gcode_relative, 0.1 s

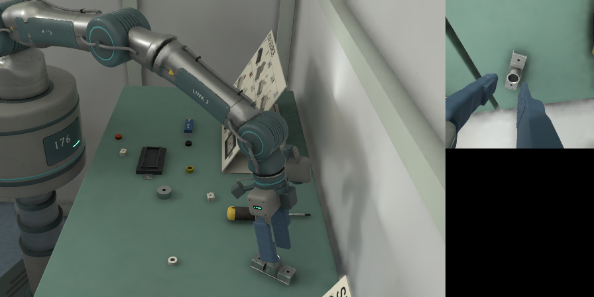R 850 -139 889, 26 -3 -97, 13 99 0, 42. Camera 1051 -894 1601, -35 77 -53, 90 43 3

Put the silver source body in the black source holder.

G91 G1 X0.0 Y-0.3 Z-4.4
